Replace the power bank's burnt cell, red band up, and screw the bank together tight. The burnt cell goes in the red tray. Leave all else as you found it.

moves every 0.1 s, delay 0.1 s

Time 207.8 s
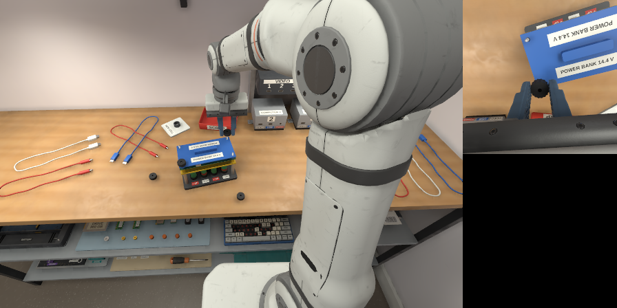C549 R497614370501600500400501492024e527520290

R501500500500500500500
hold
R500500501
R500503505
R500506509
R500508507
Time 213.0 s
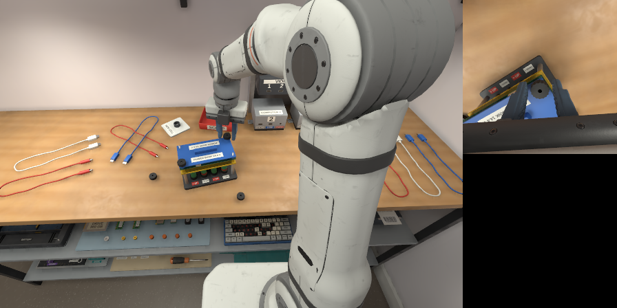C549 R497620373500600500599500489034e526521294

R500500500500439499500
R500500500500439500500
R500500500500439500500
R500500499500439500500
R500500499500439499500
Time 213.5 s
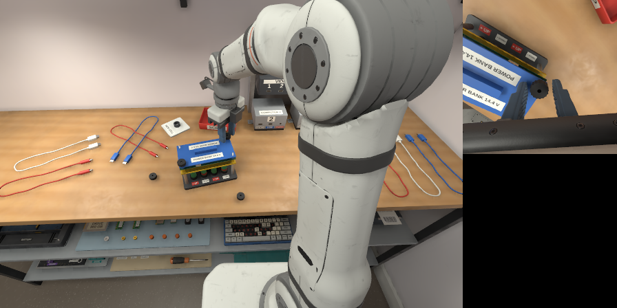C549 R497620373500600500555500584034e526521294

R500500500500439499500
R500499500500439500500
R500500500500440500500
R500500500501440500500
R500500500500439500500
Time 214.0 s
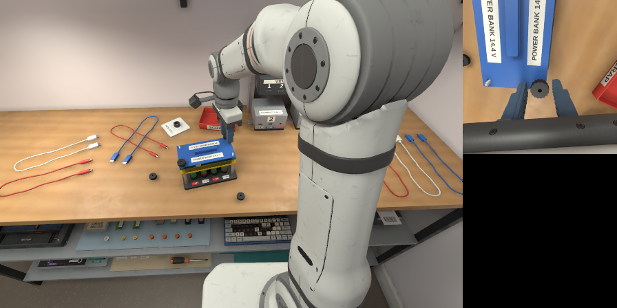C549 R497620372500600500440500580034e526521294

R500499500500439500500
R500500500500439500500
R500500500500443500485
R500500500500462500500
R500500500501484500500
